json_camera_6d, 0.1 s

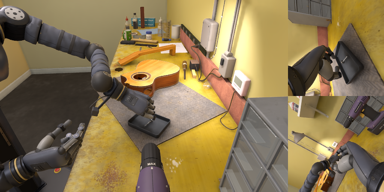R -191 82 495, 36 -67 65, 92 14 -36, 17, tips 15 24 124, 15 69 126, 7 43 74, -9 40 66, -22 39 60. L 16 74 716, 47 38 80, -73 -34 59, 17, tips 17 -25 106, 17 -69 108, 7 -44 74, -10 -41 66, -22 -39 59. Camera 495, -4 -84 -53
{"right": {"position": [-0.191, 0.082, 0.495], "rotation": [-0.144, -0.729, -0.669, 0.924, 0.144, -0.355], "gripper": 0.017, "thumb": [0.015, 0.024, 0.124], "index": [0.015, 0.069, 0.126], "middle": [0.007, 0.043, 0.074], "ring": [-0.009, 0.040, 0.066], "little": [-0.022, 0.039, 0.060]}, "left": {"position": [0.016, 0.074, 0.716], "rotation": [-0.498, 0.860, -0.113, -0.728, -0.343, 0.593], "gripper": 0.017, "thumb": [0.017, -0.025, 0.106], "index": [0.017, -0.069, 0.108], "middle": [0.007, -0.044, 0.074], "ring": [-0.010, -0.041, 0.066], "little": [-0.022, -0.039, 0.059]}}

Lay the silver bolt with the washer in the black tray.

{"right": {"position": [-0.191, 0.081, 0.495], "rotation": [-0.144, -0.729, -0.669, 0.923, 0.144, -0.356], "gripper": 0.017, "thumb": [0.015, 0.024, 0.124], "index": [0.015, 0.069, 0.125], "middle": [0.007, 0.043, 0.074], "ring": [-0.009, 0.040, 0.065], "little": [-0.021, 0.039, 0.059]}, "left": {"position": [-0.008, 0.039, 0.713], "rotation": [-0.538, 0.823, -0.182, -0.728, -0.345, 0.593], "gripper": 0.017, "thumb": [0.016, -0.025, 0.107], "index": [0.017, -0.070, 0.108], "middle": [0.007, -0.044, 0.074], "ring": [-0.010, -0.041, 0.066], "little": [-0.021, -0.039, 0.059]}}
